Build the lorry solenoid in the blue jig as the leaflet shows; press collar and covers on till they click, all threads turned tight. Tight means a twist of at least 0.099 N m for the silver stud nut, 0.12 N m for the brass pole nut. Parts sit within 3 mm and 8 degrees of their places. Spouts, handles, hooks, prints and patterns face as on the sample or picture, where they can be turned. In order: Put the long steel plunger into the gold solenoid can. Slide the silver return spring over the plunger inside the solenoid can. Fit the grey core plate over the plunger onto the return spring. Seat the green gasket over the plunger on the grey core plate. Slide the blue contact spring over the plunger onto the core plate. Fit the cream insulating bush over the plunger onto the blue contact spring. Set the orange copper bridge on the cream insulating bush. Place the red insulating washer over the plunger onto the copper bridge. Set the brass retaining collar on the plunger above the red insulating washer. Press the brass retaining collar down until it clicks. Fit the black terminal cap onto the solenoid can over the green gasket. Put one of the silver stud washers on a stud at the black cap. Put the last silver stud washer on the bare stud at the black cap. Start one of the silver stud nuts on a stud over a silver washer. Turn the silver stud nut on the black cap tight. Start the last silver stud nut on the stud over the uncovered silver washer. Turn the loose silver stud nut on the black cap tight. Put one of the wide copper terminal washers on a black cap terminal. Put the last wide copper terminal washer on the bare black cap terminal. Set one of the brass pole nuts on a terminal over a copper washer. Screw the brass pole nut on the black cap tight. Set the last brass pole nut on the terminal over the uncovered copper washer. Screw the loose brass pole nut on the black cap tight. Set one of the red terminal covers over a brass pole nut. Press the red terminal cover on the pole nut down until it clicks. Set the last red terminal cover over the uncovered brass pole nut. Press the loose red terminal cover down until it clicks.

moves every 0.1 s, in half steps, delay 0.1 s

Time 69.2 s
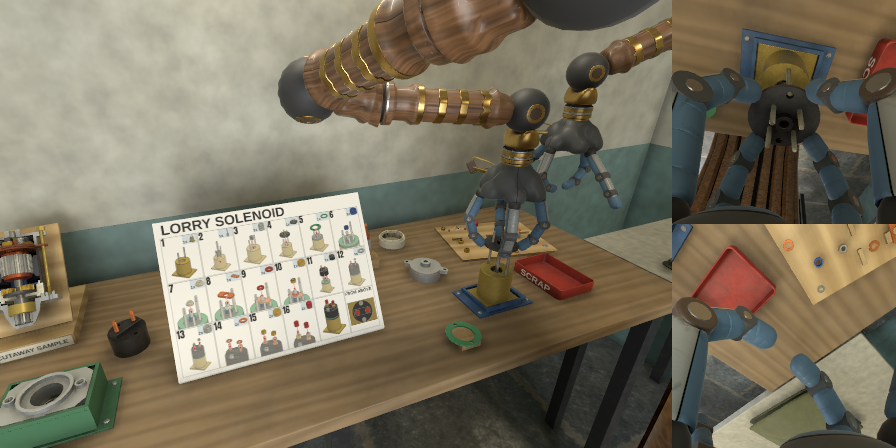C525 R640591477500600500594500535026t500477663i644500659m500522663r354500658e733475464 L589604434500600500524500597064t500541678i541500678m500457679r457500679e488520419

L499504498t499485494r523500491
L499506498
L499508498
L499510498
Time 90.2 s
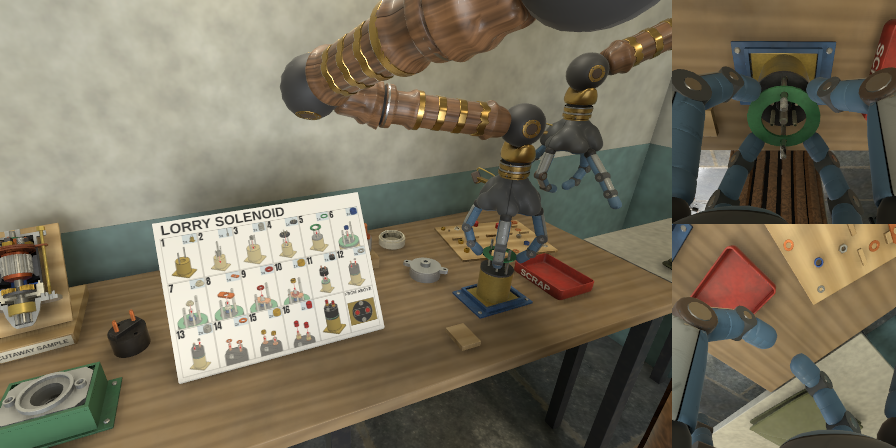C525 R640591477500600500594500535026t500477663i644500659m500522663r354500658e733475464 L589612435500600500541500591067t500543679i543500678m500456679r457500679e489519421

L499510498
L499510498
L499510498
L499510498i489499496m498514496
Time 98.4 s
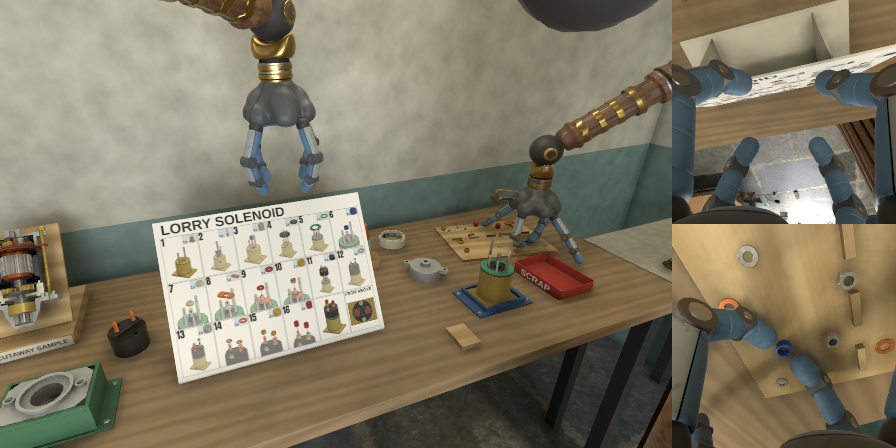C525 R637641496500600500581500558022t500480663i644500659m500521663r354500658e716507472 L473561424500600500562500579086t500552679i553500679m500447679r447500679e441471326

Rt500505500m500494500
Rt500505500m500495500
Rt500505500m500495500
Rt500501499m500499499
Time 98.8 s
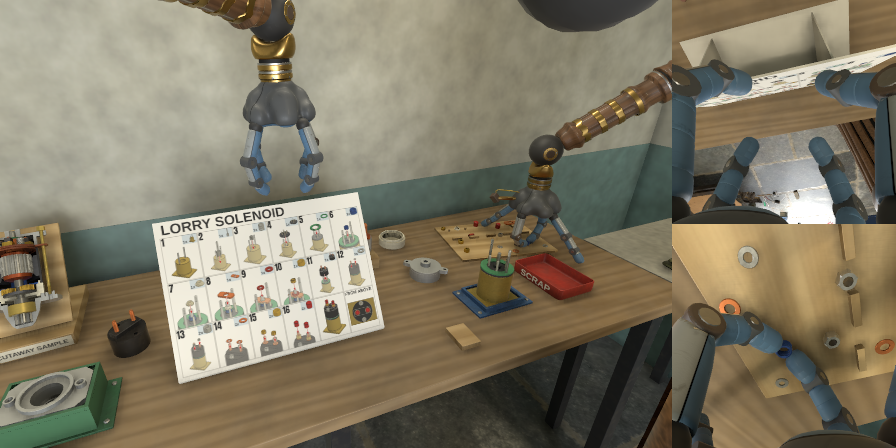C525 R637641496500600500582500558011t500485663i644500659m500516664r354500658e716507472 L473561424500600500562500579086t500552679i553500679m500447679r447500679e441471326

Rt500502497i500499500m500496496r503500503
Ri496500504m500494495r507500506
R502494499t500503498i493500506r507500506
R502488499i491500507m500495497r508500506
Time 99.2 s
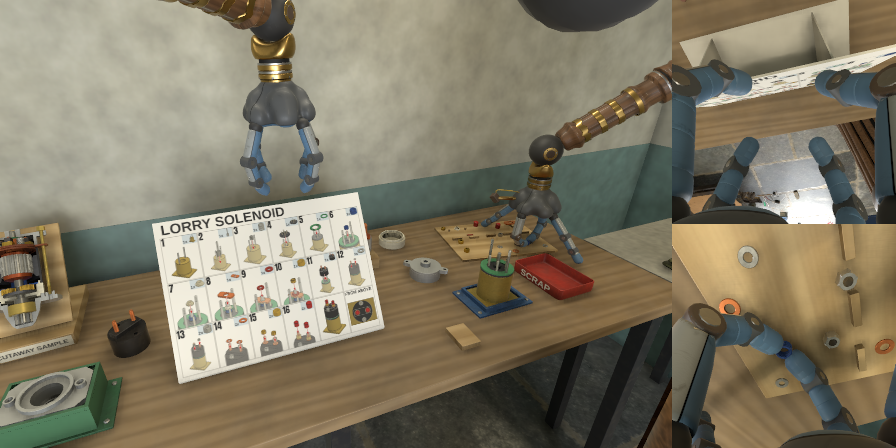C525 R637640496500600500581500558011t500485662i641500662m500515662r359500662e717507472 L473561424500600500562500579086t500552679i553500679m500447679r447500679e441471326

R501480498i493500506r508500506
R501474498i495500504m500496498r508500506
R501468498i496500503r508500505
R502466499r507500504e506486500
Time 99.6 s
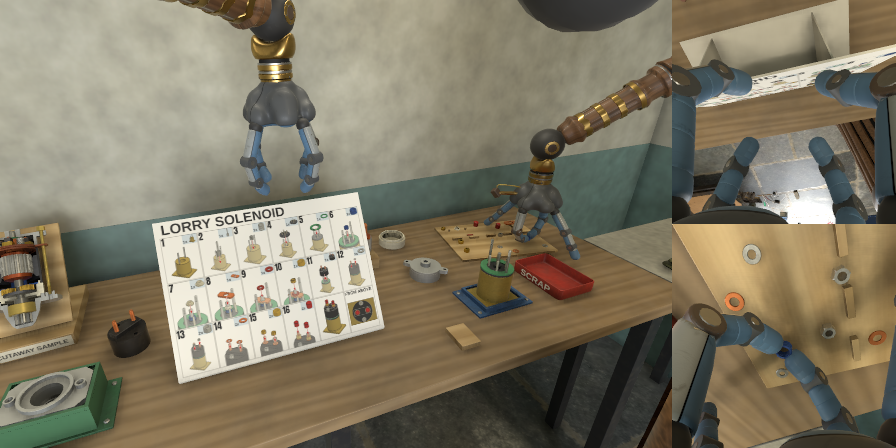C525 R636635496500600500582500558011t500485663i633500668m500515662r368500669e718503472 L473561424500600500562500579086t500552679i553500679m500447679r447500679e441471326

R502476499
Rr506500503
Rr506500503
hold
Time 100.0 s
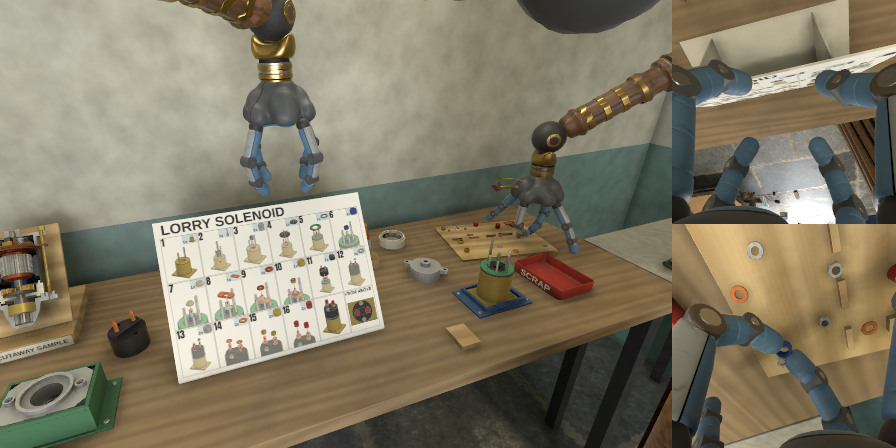C525 R637632496500600500581500558011t500485663i632500669m500515663r376500673e719502472 L473561424500600500562500579086t500552679i553500679m500447679r447500679e441471326

R501498498
R501482496
R499462496
R490442483500502500500
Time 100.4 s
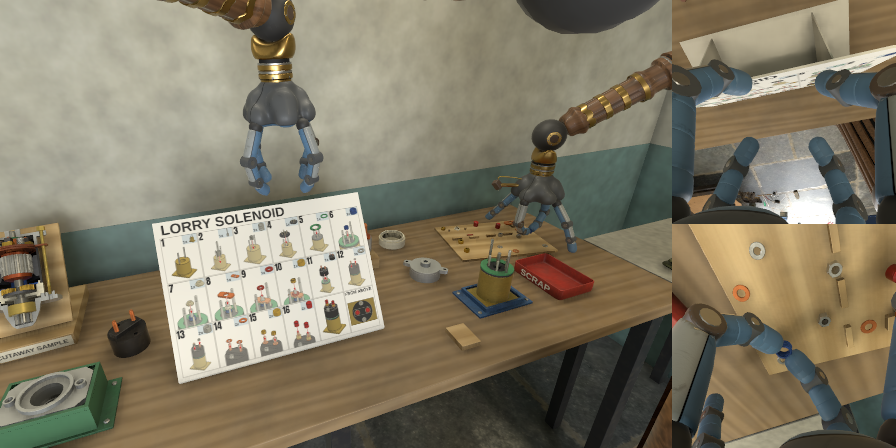C525 R636628495500600500581500558011t500485663i632500669m500515663r378500674e720499472 L473561424500600500562500579086t500552679i553500679m500447679r447500679e441471326

R478432467500504500500
R460432445500508500500
R444438426500510500500
R433450414500510500500
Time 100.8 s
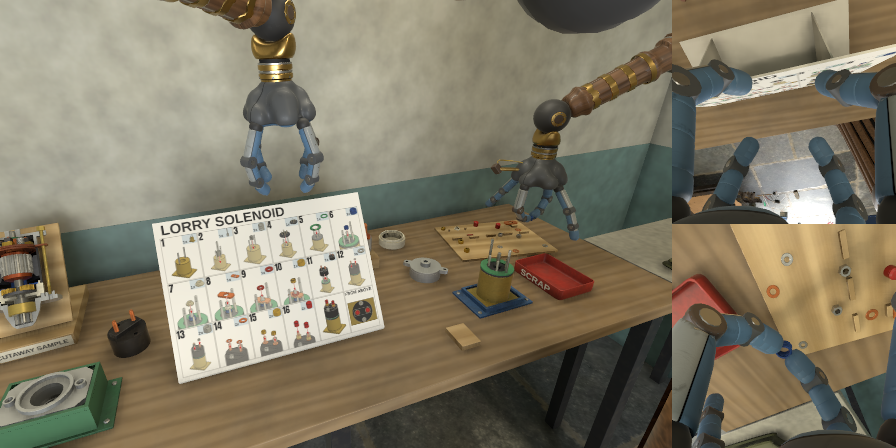C525 R628614484500600500585500553011t500485663i632500669m500515663r378500674e718491474 L473561424500600500562500579086t500552679i553500679m500447679r447500679e441471326

R431460409498512499500
R429466407498512499500e445518524
R430470405500512500500
R430472405500512500500
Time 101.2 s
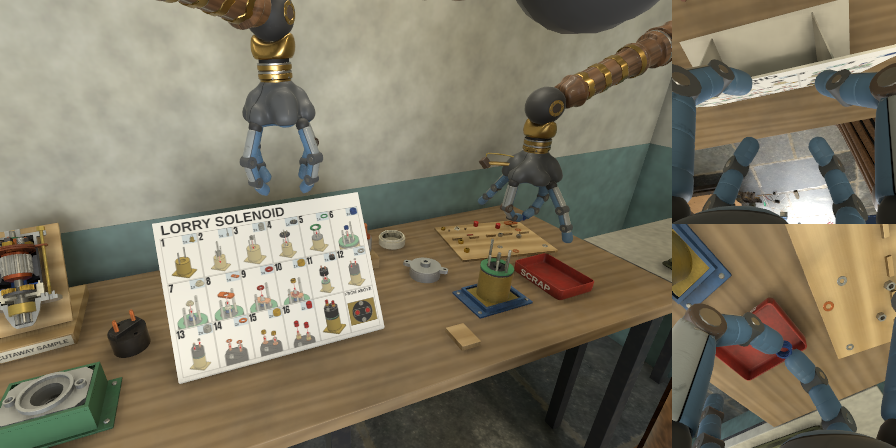C525 R612606465500600500589500545011t500485663i632500669m500515663r378500674e707494479 L473561424500600500562500579086t500552679i553500679m500447679r447500679e441471326

R430472405498510499500
R431474407498510499500
R432478410500510500500
R440486418499510502500
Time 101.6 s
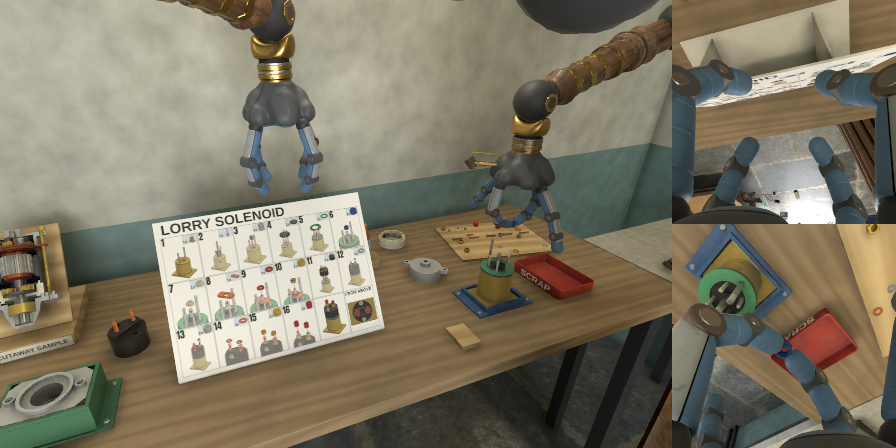C525 R596601444501600500593499538011t500485663i632500669m500515663r378500674e687499484 L473561424500600500562500579086t500552679i553500679m500447679r447500679e441471326

R453496432499508502500
R471510456
R487520480
R498518493
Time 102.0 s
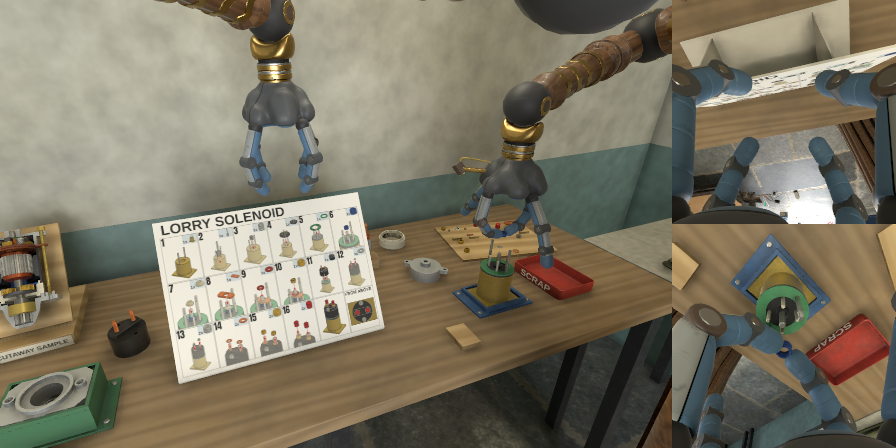C525 R589603434500600500594500534011t500485663i632500669m500515663r378500674e676504484 L473561424500600500562500579086t500552679i553500679m500447679r447500679e441471326

hold
hold
hold
hold
